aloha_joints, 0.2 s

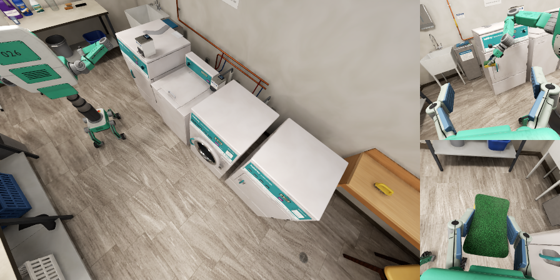R joints 118 59 50 138 35 64 95, 492 -290 959, 75 2 -66, 3 -100 0, 53. L joints 154 44 14 115 45 -57 59, 441 186 1181, 3 -99 -15, -100 -3 2, 116. Torso joints 292. Base. Camera -1702 -833 2276, 35 -27 -90, -42 -90 11
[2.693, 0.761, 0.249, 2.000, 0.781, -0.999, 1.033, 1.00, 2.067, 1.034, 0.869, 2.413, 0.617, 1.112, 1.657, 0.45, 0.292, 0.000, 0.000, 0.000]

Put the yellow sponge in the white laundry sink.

[2.693, 0.761, 0.249, 1.999, 0.781, -0.999, 1.033, 1.00, 2.126, 1.033, 0.886, 2.413, 0.700, 1.094, 1.603, 0.45, 0.292, 0.000, 0.000, 0.000]
